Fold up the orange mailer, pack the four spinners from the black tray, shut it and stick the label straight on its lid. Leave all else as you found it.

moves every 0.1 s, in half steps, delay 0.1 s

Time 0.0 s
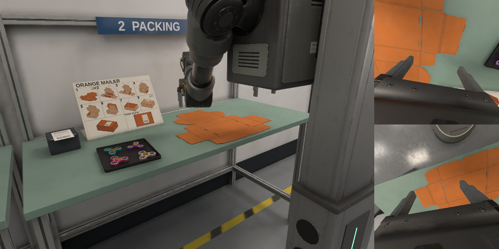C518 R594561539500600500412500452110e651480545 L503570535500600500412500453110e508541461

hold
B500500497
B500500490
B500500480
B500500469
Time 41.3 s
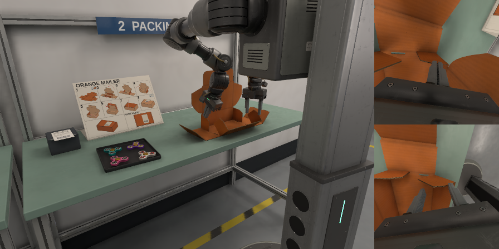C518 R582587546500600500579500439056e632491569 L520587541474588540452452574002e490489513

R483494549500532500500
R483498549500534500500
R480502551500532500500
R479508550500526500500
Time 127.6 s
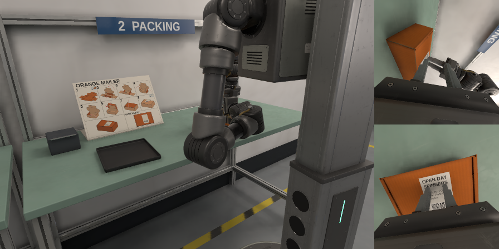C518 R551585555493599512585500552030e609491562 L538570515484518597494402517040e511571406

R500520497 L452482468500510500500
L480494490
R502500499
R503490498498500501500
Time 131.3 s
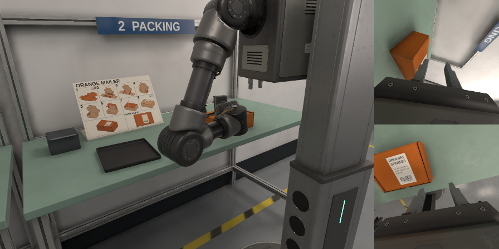C518 R587556559500600500585500552060e642462569 L529567509489517598495402517040e493564400

hold
R503500500
hold
hold
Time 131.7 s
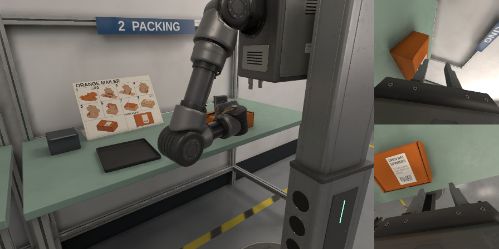C518 R588556559500600500585500552060e642462569 L529567509489517598495402517040e493564400

hold
R500500500
hold
hold
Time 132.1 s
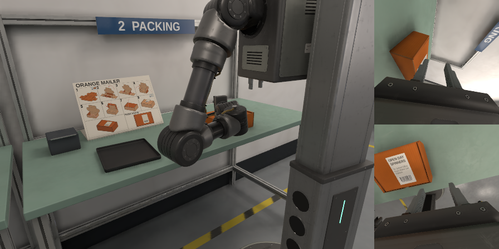C518 R588556559500600500585500552060e642462569 L529567509489517598495402517040e493564400

hold
hold
hold
hold
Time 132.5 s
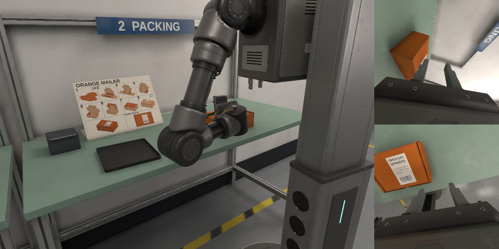C518 R588557559500600500585500552060e642462569 L529567509489517598495402517040e493564400

done
